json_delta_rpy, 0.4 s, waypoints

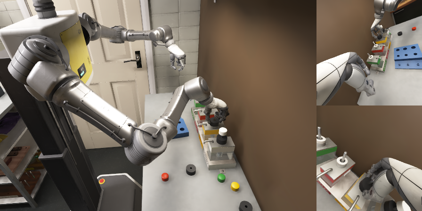R 683 -42 1005, -1 1 -100, 98 19 -1, 36, tips 14 24 134, 26 76 135, 6 76 135, -11 43 66. L 551 344 1099, 0 0 -100, -71 71 -1, 6, tips 17 -34 123, 18 -67 124, 7 -46 80, -11 -43 71. Base. Camera 431 -769 1615, -1 82 -57, 100 -3 -7

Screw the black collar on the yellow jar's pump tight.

{"right": {"position": {"x": 0.6, "y": 1.6, "z": -0.5}, "rotation": {"roll": -0.6, "pitch": -0.2, "yaw": -43.8}, "grip": 0.20, "thumb": {"thumb_x": 1.0, "thumb_y": 21.6, "thumb_z": -5.0}, "index": {"index_x": -1.9, "index_y": -12.3, "index_z": -2.9}, "middle": {"middle_x": -0.2, "middle_y": -11.2, "middle_z": -3.0}, "ring": {"ring_x": 0.0, "ring_y": 1.0, "ring_z": -3.9}}, "left": {"position": {"x": 0.0, "y": 0.1, "z": -0.1}, "thumb": {"thumb_x": 0.2, "thumb_y": 0.0, "thumb_z": 0.1}, "index": {"index_x": -0.3, "index_y": 0.5, "index_z": -0.1}, "middle": {"middle_x": -0.1, "middle_y": -0.2, "middle_z": 0.3}, "ring": {"ring_x": 0.1, "ring_y": -0.7, "ring_z": -0.4}}, "base": {"forward": -0.1, "left": -0.1, "turn_left": 0.0}}
